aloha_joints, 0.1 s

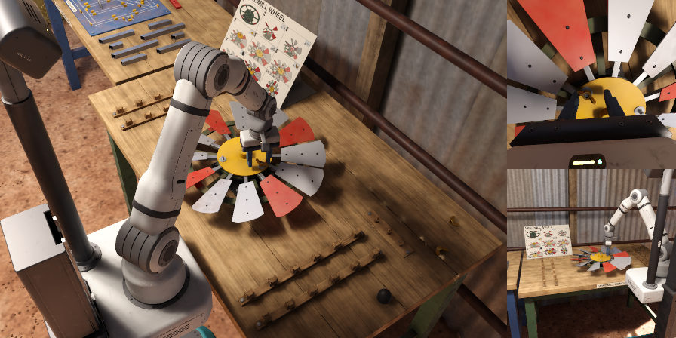R joints -28 31 111 1 37 -46, 498 234 101, 0 1 -100, -96 28 0, 47. Torso joints 564. Base. Camera -79 -660 1202, 36 58 -73, 86 -51 2
[-0.487, 0.548, 1.944, 0.010, 0.643, -0.803, 0.42, 0.564, 0.000, 0.000, 0.000]

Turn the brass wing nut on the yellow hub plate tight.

[-0.474, 0.524, 1.993, 0.008, 0.618, -0.815, 0.42, 0.564, 0.000, 0.000, 0.000]
